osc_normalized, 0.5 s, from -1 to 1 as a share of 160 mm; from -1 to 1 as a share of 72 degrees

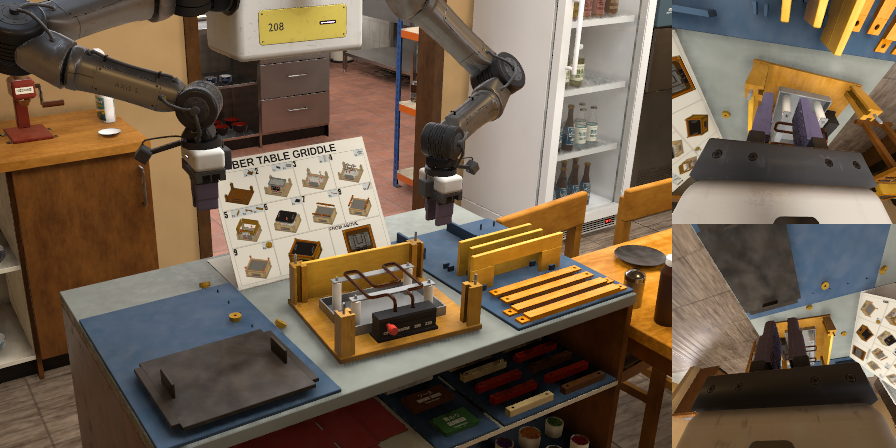R 342 -339 334, 1 -1 -100, -99 10 -1, 13. L 302 215 176, 0 0 -100, 100 -5 0, 27. Base. Camera 1614 -820 846, -80 47 -38, 51 86 0

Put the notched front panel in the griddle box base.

[0.000, 0.000, 0.000, 0.000, 0.000, 0.000, 0.73, 0.262, 0.682, -0.054, -0.002, 0.003, 0.029, 0.43, 0.000, 0.000, 0.000]
